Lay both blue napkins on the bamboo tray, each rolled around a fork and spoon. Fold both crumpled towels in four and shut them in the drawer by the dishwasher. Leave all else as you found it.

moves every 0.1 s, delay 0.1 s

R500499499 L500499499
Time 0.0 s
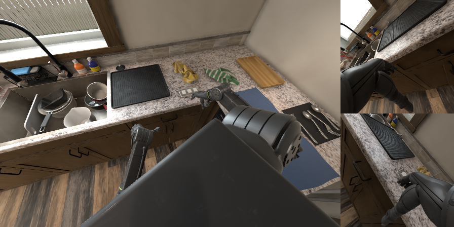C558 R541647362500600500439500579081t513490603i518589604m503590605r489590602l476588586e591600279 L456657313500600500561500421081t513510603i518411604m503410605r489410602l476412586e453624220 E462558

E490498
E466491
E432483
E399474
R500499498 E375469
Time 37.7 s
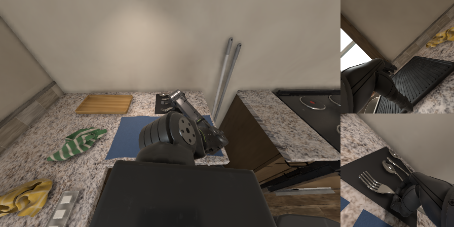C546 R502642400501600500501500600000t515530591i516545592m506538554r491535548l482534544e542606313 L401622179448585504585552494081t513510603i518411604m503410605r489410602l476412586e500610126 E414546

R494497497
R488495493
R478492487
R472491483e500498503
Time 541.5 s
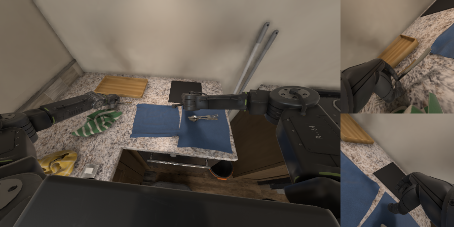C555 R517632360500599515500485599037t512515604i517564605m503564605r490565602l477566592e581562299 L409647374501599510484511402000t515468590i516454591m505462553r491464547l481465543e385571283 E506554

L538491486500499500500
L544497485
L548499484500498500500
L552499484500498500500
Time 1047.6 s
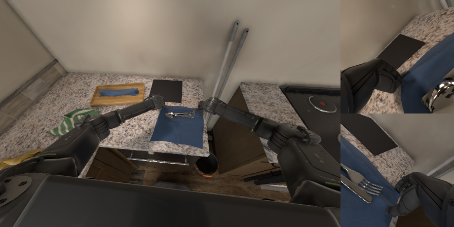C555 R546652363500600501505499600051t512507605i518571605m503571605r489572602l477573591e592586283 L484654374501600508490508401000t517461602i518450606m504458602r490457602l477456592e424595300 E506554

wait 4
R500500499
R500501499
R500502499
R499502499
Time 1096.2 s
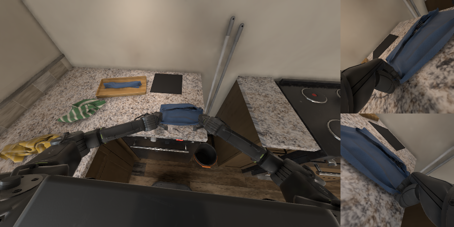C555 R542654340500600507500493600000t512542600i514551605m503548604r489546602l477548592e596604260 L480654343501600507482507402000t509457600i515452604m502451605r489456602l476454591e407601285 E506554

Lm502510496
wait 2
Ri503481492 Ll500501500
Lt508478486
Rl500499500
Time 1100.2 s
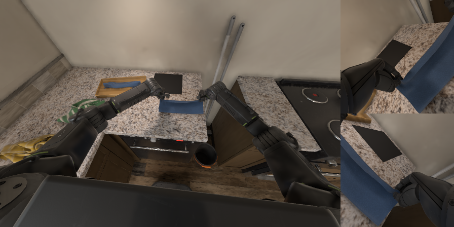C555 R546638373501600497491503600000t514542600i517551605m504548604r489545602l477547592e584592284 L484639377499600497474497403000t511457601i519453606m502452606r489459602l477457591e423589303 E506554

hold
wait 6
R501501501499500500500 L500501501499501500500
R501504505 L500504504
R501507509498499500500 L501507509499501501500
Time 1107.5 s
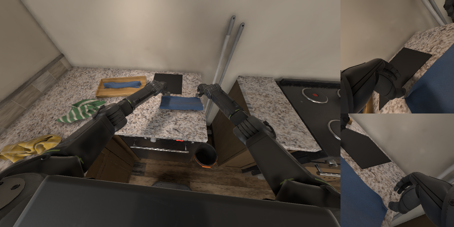C555 R549644397498597524493476597030t512518604i518560605m503561605r489561602l477563592e569590292 L486644402506597524477525406030t512482605i518439605m503439605r489439602l477438592e439589306 E506554

R498488485496502500500t500493500i500507500m500507500r500507500l500506500 L500488485496498501500t500507500i500493500m500493500r500493500l500493500
R499490482494502500500t500498500i500502500m500502500r500502500l500502500 L499491482494498501500t500502500i500499500m500499500r500499500l500499500
R499492481492501500500t500493500i500507500m500506500r500507500l500507500 L499492481492498502500t500506500i500494500m500494500r500494500l500494500
R499494481491501499500t500498500i500502500m500501500r500502500l500502500 L499494481491499502500t500501500i500499500m500499500r500499500l501499500
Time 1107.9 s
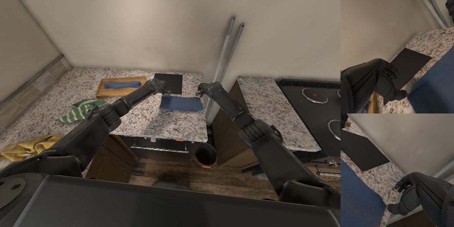C555 R548640392499598521496479598041t512513604i518566605m503566605r489567602l477568592e574592289 L486640397505598521479521405039t512486605i518435605m503435605r489434602l476433592e434589306 E506554

R498496483492501499500t500494500i500505500m500505500r500505500l500505500 L499496484492499502500t500507500i500493500m500493500r500493500l501493500
R498497487493500500500 L499498487494500501500
L499499492496500501500
R500499496
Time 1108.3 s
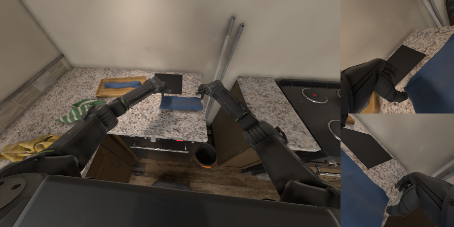C555 R548638387500599512497488599050t512508604i518571605m503571605r489571602l476574592e577592288 L486638392502599512480512403050t512492605i518429605m503429605r489429603l477426592e432588306 E506554

L500499498499500500500
hold
R500499498
hold
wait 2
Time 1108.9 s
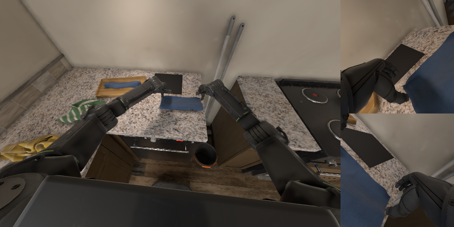C555 R548638386499600510496490599052t512507604i518571605m503572605r489572602l477574592e578591288 L486639391502599510480510403053t512494605i518428605m503428605r489427602l477425592e432588306 E506554

R500500500 L500499499
L500499500
hold
hold
hold
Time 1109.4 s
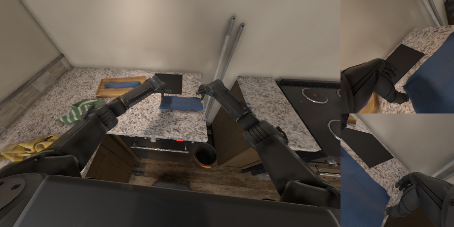C555 R548639386499600510496490599052t512507604i518571605m503572605r489572602l477574592e577591288 L486639392502599510480510403053t512494605i518428605m503428605r489427602l477425592e432588306 E506554

hold
R499499494t501498500i500503500m500503500r500503500l500502499 L499500493t500502500i500498500m500497500r500497500l500498499
R499500488500500499500m500502500 L499500486499499500500t500503500i500497500
R498501482499500499500t500494500i500506500m500506500r500506500l500505498 L499501478498498501500t500506500i500494500m500494500r500494500l499495498
R497502477498499499500t500498500i500502500m500502500r501501500l500503499 L499502473497497501500t500503500i500497500m500498500r500498500l499496499
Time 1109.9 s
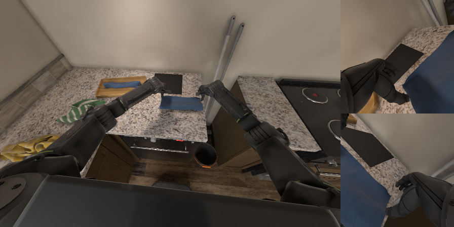C555 R548639384500600510496490599056t513505604i518574605m503574605r489575602l477574592e578592287 L485639389502600510480510402057t512495605i518426605m503425605r489425602l478426592e431589305 E506554

R498504476496499500500t500494500i500505500m500505500r501505500l500506498 L498505471497496501500t500506500i500495500m500495500r500495500l499494498
R497508477495499500500t500496500l500505498 L498508472496495500500l500494498
R498512481495500500500 L498513476496495500500l500496498
R497517484495500500500 L498517480495496501500
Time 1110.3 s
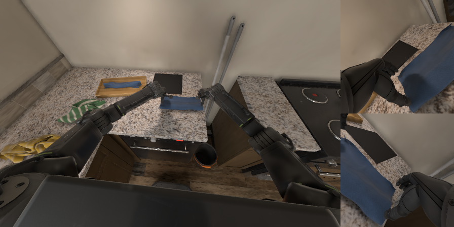C555 R547641377500600506495494600067t513499604i518579605m503579605r490580602l477579590e582594284 L485641381501600506485506401069t512502605i518420605m503420606r489420603l477420590e426592303 E506554

R498520489496500500500m500501500 L499520486496497501500e502505497
R498520492496500500500l499502499 L499521490496497501500
R499515495 L500515494498498500500
hold
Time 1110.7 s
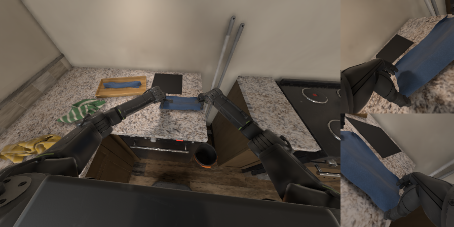C555 R546647374500600501496499600069t512498604i518580605m503580605r490580602l477579590e582596282 L484647376500600501489501401070t512502605i518420605m503420605r489419603l477421590e426594301 E506554

hold
hold
hold
R501508500 L499508501
R502516500e495501502 L499516503
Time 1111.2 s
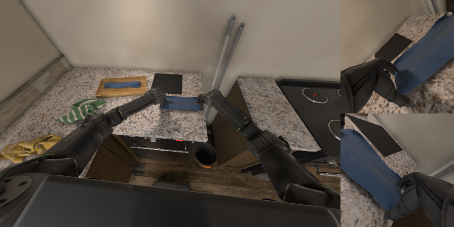C555 R546649373500600500496500600069t512498604i518580605m503580605r490580602l477578590e581597282 L485649375500600501490501401070t512502605i518420605m503420605r489419603l477421590e426595300 E506554

R502516500 L499516503
hold
hold
hold
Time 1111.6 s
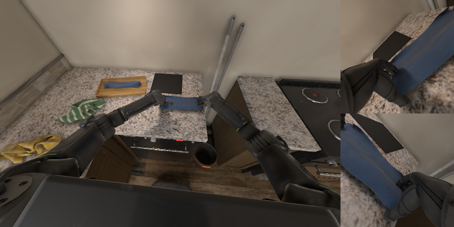C555 R547653374500600500496500600069t512498604i518580605m503580605r490580602l477578590e580597282 L484653377500600501490501401070t512502605i518420605m503420605r489419603l477421590e428596300 E506554

L500499498
hold
R500500499
R500501499 L500501499
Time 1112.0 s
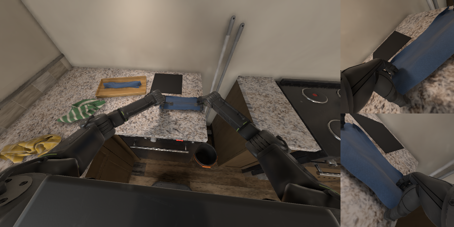C555 R547653374500600500496500600069t512498604i518580605m503580605r490580602l477578590e580597282 L484653377500600501490501401070t512502605i518420605m503420605r489419603l477421590e428596300 E506554

R500501499 L500502499
R500501499
L500502498
L499502499
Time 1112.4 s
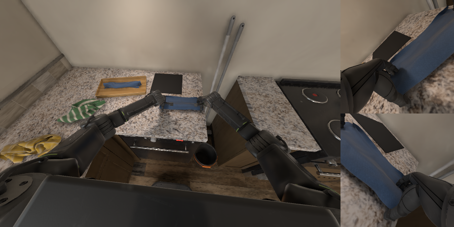C555 R547654374500600500496500600069t512498604i518580605m503580605r490580602l477578590e580597283 L485654377500600501489501401070t512502605i518420605m503420605r489419603l477421590e429596300 E506554

R499501499 L499503499
L499503499
hold
R500501499500500500500
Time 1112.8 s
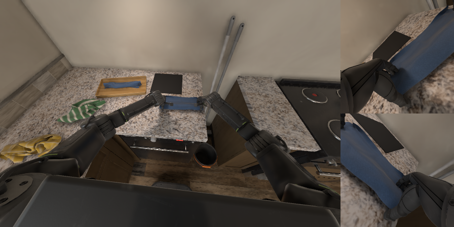C555 R547654374500600501496499600069t512498604i518580605m503580605r490580602l477578590e580597283 L484654377500600502489502401070t512502605i518420605m503419605r489419603l477421590e429596300 E506554

Lt501499500
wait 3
L499503499499500500500t501499500
Rt500504500i499498500m500499500r500495500l500498501 L499502499t501498500i500501500m500501500r500504500l499500500
Rt500510501i499495501m500497500r500494500 Lt501489501i499505500m500504500r500506500l499502501
Rt500502500i500499500m500499500r500497500l500499500 Lt501478501i499511501m500507501l500502501
Rt501511500i500494500m500495500r500496500l500498501 Lt502465497i499517500m500511500r500504500l500502501
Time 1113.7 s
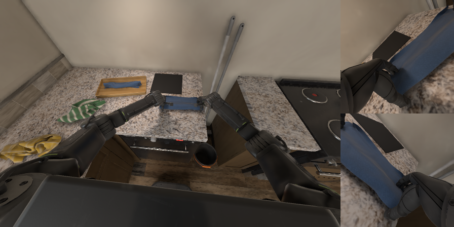C555 R547654374500600501496499600064t512502605i517578606m503580605r490576602l477577591e580598283 L485654377500600501489501401069t513502604i518421605m503420605r489423602l477423591e429596300 E506554

Rt501519499i500489500m500493500 Lt502464494i500517499m500511499r500503500l500502501
Rt501522498i500487500m500492500r500496500l499498500 L499503500t500508499i501493499m500497500r500497500l500498499
R500502500t501514498m500493500r500494500l500495500 Lt499525500i501486499
Ri500491499m500492500r499490500l500490500 Lt499527502i501482500
